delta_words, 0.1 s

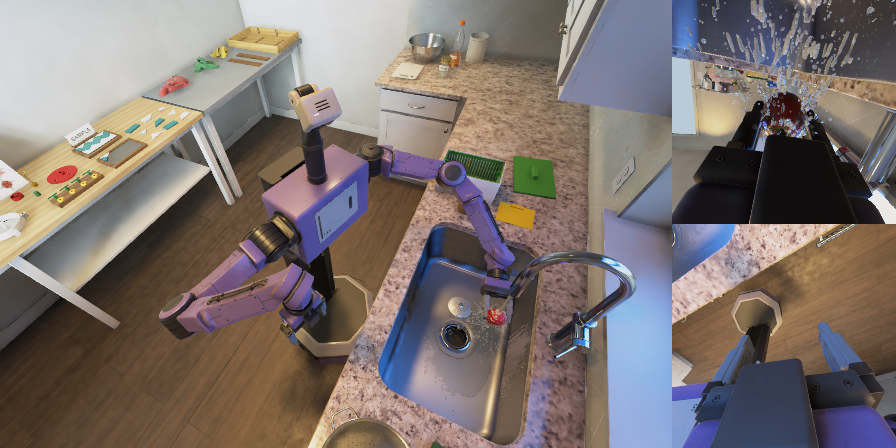R -133 785 321, 0 100 0, -68 0 -74, 94. L 443 993 412, -28 22 -93, 96 0 -29, 56. Base. Camera 1945, -6 76 64, 100 7 0

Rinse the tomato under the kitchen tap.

R right 0 L right 1 up 1 away 4 tipaway 0 close 5 B500500500
